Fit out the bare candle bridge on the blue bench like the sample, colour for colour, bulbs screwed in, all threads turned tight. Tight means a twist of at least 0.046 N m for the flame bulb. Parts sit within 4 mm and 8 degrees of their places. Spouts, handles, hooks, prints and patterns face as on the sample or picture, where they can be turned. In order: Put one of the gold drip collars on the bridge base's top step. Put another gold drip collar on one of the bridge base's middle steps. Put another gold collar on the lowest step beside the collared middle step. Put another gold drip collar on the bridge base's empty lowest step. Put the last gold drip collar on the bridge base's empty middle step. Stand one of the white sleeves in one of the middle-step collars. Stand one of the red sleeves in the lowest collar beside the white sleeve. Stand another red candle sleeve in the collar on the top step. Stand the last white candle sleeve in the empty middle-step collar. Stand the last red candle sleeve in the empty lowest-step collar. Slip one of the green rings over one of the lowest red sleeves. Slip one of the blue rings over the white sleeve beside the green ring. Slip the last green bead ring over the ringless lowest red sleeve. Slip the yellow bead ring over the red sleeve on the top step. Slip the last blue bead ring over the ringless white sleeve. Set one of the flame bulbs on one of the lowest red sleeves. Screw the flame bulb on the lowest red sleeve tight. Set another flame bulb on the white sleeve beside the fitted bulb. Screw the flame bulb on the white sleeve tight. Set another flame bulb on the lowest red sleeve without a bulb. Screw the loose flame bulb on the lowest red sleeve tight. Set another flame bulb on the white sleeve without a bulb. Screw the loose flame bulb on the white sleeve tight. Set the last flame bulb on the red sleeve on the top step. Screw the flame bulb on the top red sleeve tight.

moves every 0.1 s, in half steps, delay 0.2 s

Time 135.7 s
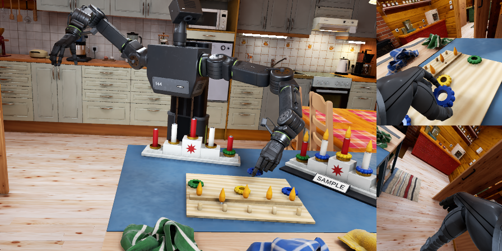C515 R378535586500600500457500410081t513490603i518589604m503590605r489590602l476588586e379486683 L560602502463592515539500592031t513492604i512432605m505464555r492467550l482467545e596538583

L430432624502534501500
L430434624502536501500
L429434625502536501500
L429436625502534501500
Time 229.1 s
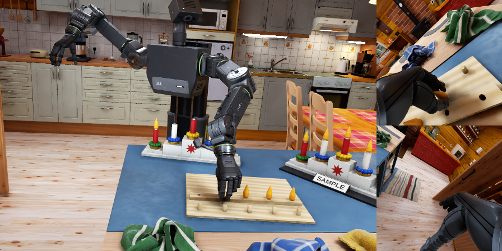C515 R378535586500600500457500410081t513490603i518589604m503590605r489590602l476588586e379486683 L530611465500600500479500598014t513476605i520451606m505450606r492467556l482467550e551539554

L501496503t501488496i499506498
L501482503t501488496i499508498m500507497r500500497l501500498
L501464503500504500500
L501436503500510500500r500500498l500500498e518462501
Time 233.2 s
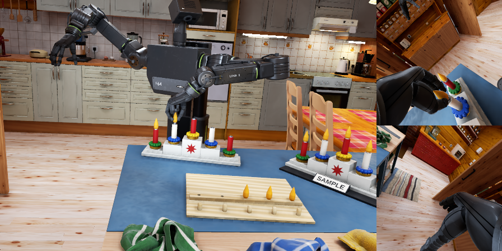C515 R378535586500600500457500410081t513490603i518589604m503590605r489590602l476588586e379486683 L491579563496600505600504496010t513474604i520452606m505451605r492464547l482465542e587524573

L502500501500614500500e433498447
L499500502501626503500i498508497m500506497
L499500502502632501500e399494438
L499500502502636501500e388486441
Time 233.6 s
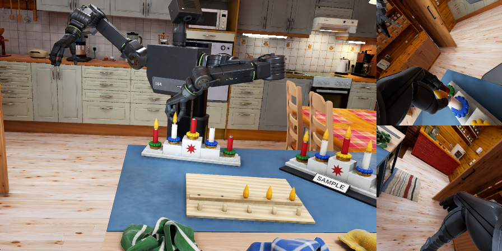C515 R378535586500600500457500410081t513490603i518589604m503590605r489590602l476588586e379486683 L491580563499600505590503457010t513474604i520451606m505451605r492464547l482465542e581525568

L498500504502636501500e368452449
L498502504502638501500e345392468
L498500504500634500500e320344495
L502500501498618499500e320338520
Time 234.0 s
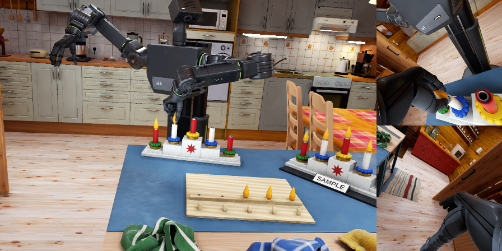C515 R378535586500600500457500410081t513490603i518589604m503590605r489590602l476588586e379486683 L491580564502600505540504408010t513474604i520452606m505451605r492464547l482465542e565522559

L503498499499596497500t498487497m500503499e341364536
L504498497499562497500e389414533
hold
L504500497498514499500
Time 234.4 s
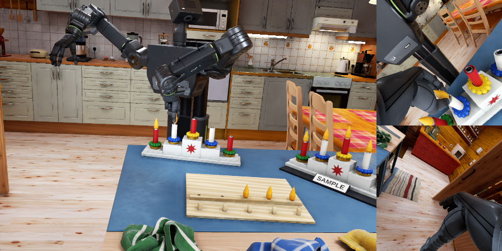C515 R378535586500600500457500410081t513490603i518589604m503590605r489590602l476588586e379486683 L491580564505600504471505405010t515475604i520452605m505453604r492464547l482465542e536497561

L503500499
hold
hold
L501498503500494504500t500491497i498506497e516508495
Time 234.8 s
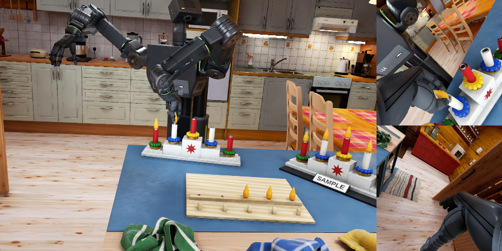C515 R378535586500600500457500410081t513490603i518589604m503590605r489590602l476588586e379486683 L491580564505600503462505408010t513474604i520451606m506451605r492464547l482465542e533495562

L501496503500488509500t500497499i499502499m500501499e537518491
L501496503497476510500t500501500i500499500m500499500e551524489
L501496503496464507500t500501500e561530488
L500498504491442504500t500502500i500499500m500498500e581538489
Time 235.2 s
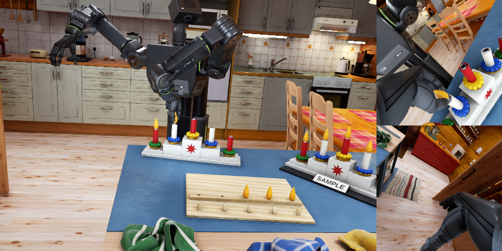C515 R378535586500600500457500410081t513490603i518589604m503590605r489590602l476588586e379486683 L491580564504600503463504407011t513474604i520450605m506451605r492464547l482465542e534495562

L498498504485420503500t500502500i500498500m500497500e602550492
L499500502479392500500t500505500i500493500m500493500r500501501l500500501e623560501
L499498502477372496500t499507500i500490499m500491500r500501503l501502502e631564510
L499498502477358492500t499505500i500492500r500501506l500501504e622562519
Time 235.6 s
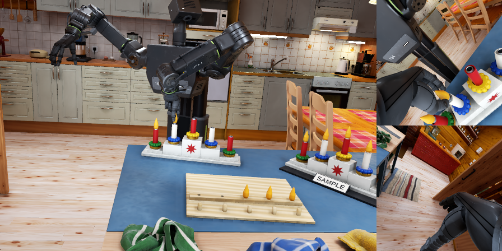C515 R378535586500600500457500410081t513490603i518589604m503590605r489590602l476588586e379486683 L490579564501600497495498400017t513477604i520448606m506448605r492464547l482465542e551503560

L497498501478350490500t500502500r500501505l500501505e606560523
L496498500481348485500i500499500l500501504e581540523
L494498499485346482500r500500502l500501503e551520519
L495498497488348480500r500500502l500500501e524502511
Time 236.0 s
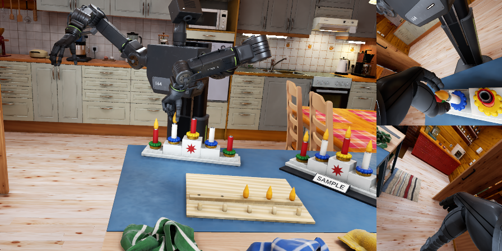C515 R378535586500600500457500410081t513490603i518589604m503590605r489590602l476588586e379486683 L490580563510599488555485418030t513482604i520439606m506440605r492466552l482466546e565510562

L496498495494348478500l500500501
L497498494498348478500r500500502l501500501
L499500493502346480500
L502500492503346486500e479488493
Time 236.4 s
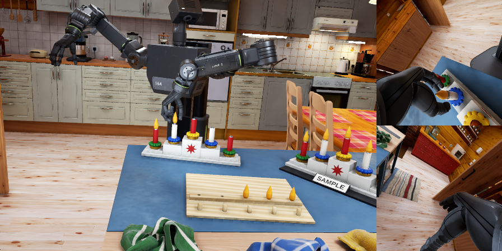C515 R378535586500600500457500410081t513490603i518589604m503590605r489590602l476588586e379486683 L491580563529596497594471484030t513482604i520439605m506440605r492466554l482467549e571511564

L506498494502346492500e483498493
L507498495499346497500e485496494
L511498497498346499500e477480496
L510498499497346501500e468472496
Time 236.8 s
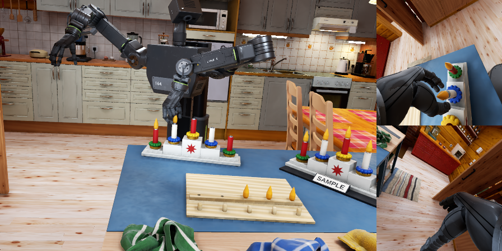C515 R378536586500600500457500410081t513490603i518589604m503590605r489590602l476588586e379486683 L491580563530593524573462557030t513482604i520439605m506440605r492466555l482467550e568509564

L511500501499348502500e461466497
L510500503500348500500e453454499
L511500506500350500500e445444504
L511498506498364499500e443442508
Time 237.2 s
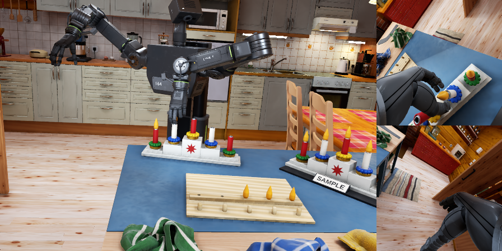C515 R378535586500600500457500410081t513490603i518589604m503590605r489590602l476588586e379486683 L491580563503593538508462592030t513482604i520439605m506440605r492466555l482467550e564505563

L509498505498386499500e453456506
L507498504498424499500
hold
hold
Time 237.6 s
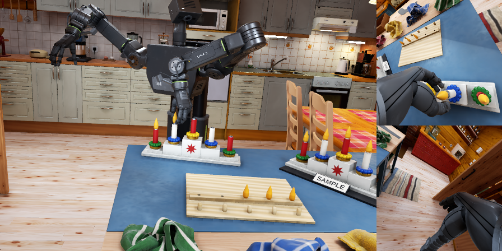C515 R378535586500600500457500410081t513490603i518589604m503590605r489590602l476588586e379486683 L492580563477593530444462574030t513482604i520439605m506440605r492466555l482467550e556497564

hold
hold
hold
hold
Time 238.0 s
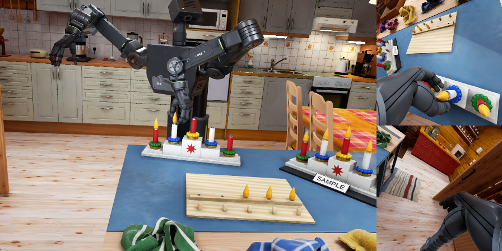C515 R378535586500600500457500410081t513490603i518589604m503590605r489590602l476588586e379486683 L492580563472593525432462562030t513482604i520439605m506440605r492466555l482467550e555496564

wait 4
L502500501500506500500t500495500i500505500m500506500
L502500501500510500500t500489500i500511500m500511500
L502500501500516500500t500488500i500512500m500511500
L500498500500518500500t500496499i499502499m500501499
L500500500500522500500t500493498i499499499m499499499r500500498l500500499
L501500498500526500500t501489495i499501498m499501497l500500498
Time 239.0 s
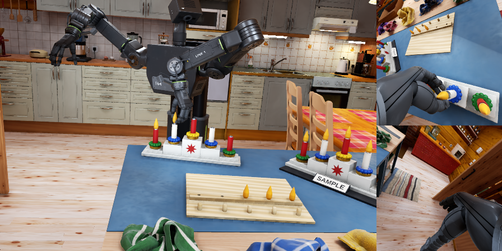C515 R378535586500600500457500410081t513490603i518589604m503590605r489590602l476588586e379486683 L492580563473593526434462565016t513476605i520448606m506448606r492466555l482467550e555496564

L501500498500544500500t501488496r500500497
L499498497500566500500t501487496i499505499m500505499l501500498
L498498495500600500500r500500498l501500498e529512505
L496498495499628502500r500500498
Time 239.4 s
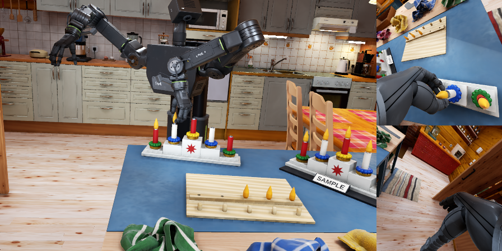C515 R378535586500600500457500410081t513490603i518589604m503590605r489590602l476588586e379486683 L491580563477593530444462574014t513475604i520448604m505449603r492466553l482467548e556497564

L493500496499646502500r499500498l500500498e547536501
L492500498499656502500r499500498l500500498e549548497
L491500500499658502500m500504498r500500498e547562494
L492500502499660502500e540556494
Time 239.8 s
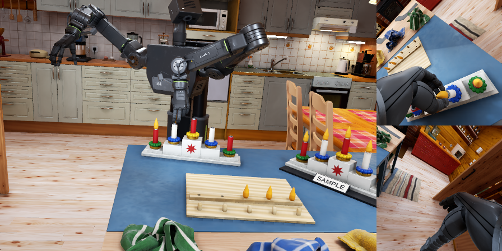C515 R378535586500600500457500410081t513490603i518589604m503590605r489590602l476588586e379486683 L491580563498593538495462592014t513475604i519448605m505449604r492466551l483467546e561500565

L493500505499660502500i500504499r500499498l500499499
L494498506499660502500
L493498508499660502500
L495500509499660502500e492520489
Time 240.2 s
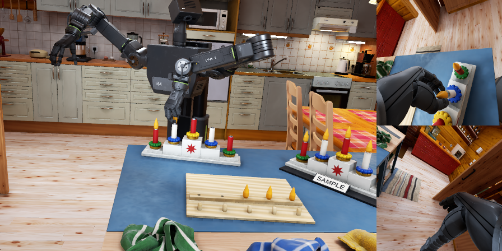C515 R378535586500600500457500410081t513490603i518589604m503590605r489590602l476588586e379486683 L491580563527592527566462564013t514474604i519448605m505449604r492466549l482467544e567508564

L499500511500660500500e483516486
L500500512500660500500t499488497r500499499l500499499e475516484
L502500513502660501500e475512484
L505500512502660501500e467508485
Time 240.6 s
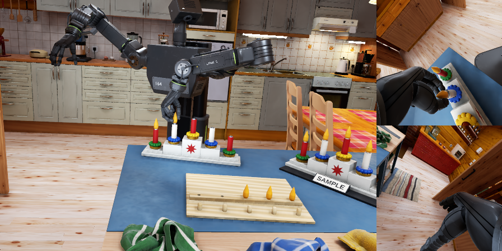C515 R378535586500600500457500410081t513490603i518589604m503590605r489590602l476588586e379486683 L490580563537592493591462482013t514474604i520448605m505449604r492465548l482466544e566512562

L506500510502660501500e463504484
L509500509500660500500e458486489
L510500508500662500500e455468494
L511500506500660500500e453452499
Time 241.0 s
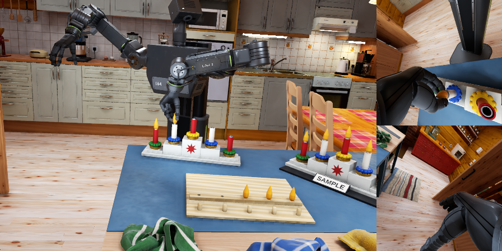C515 R378535586500600500457500410081t513490603i518589604m503590605r489590602l476588586e379486683 L490580564522593470555462425013t513474604i520448605m505449604r492465547l482465543e563513560

L511500504501660498500e451440505
L512500502501656498500t502489497m500505498r500499500e457442508
L512500500501638498500e464448512
L510498499500612500500e473458512
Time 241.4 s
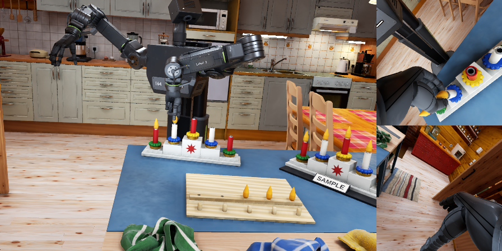C515 R378535586500600500457500410081t513490603i518589604m503590605r489590602l476588586e379486683 L491580564488593464470462413013t512474604i520448605m505449604r492465547l482465543e555505560

L507498499500574500500e482472508
hold
Lt500492498i499502500m500503499
Lt500491497i499503499m500503498
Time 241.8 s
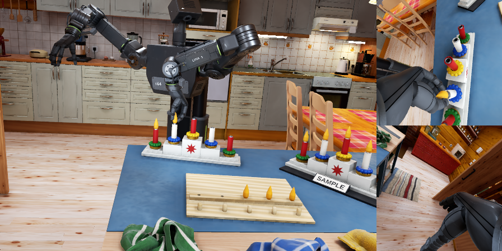C515 R378535586500600500457500410081t513490603i518589604m503590605r489590602l476588586e379486683 L491580564471593476429462441013t513474604i520448605m505449604r492464547l482465543e552500561

Lt501489497
Lt501488496i499504498m500504498
Lt501491497i500503499m500503498
L504498502500494500500t500497499i500501500m500501500
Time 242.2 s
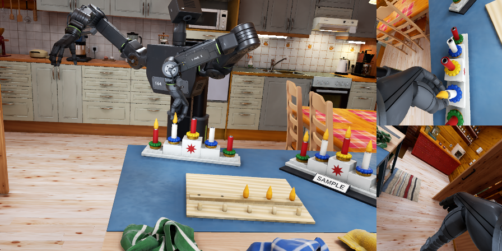C515 R378535586500600500457500410081t513490603i518589604m503590605r489590602l476588586e379486683 L491580564470593478424463446013t513474604i520448604m505449604r492464547l482465543e551499562

L503498504500486500500t500501500i500499500m500499500
L503498504500476500500t500501500i500498500m500498500
L501500503500464500500t500502500i500498500m500497500
L498500504500442500500t500502500i500497500m500497500e499498502
L495500504500418500500t500505500i500494501m500494501r500501501l500500501
